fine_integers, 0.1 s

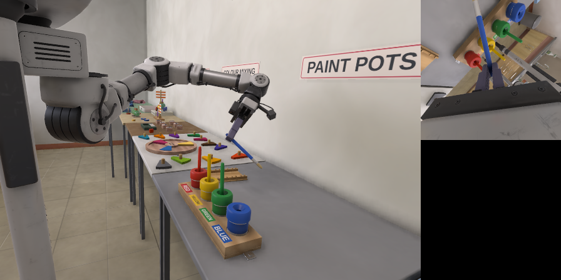R 626 -131 978, -69 -9 -71, -46 -71 54, 9. Base. Camera 97 -594 1130, 67 70 -23, 73 -68 5
62614,-13136,97816,24350,-9456,-9315,875,0,0,0

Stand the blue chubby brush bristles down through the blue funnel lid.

60407,-15511,98517,24504,-7717,-11020,630,-7,12,0
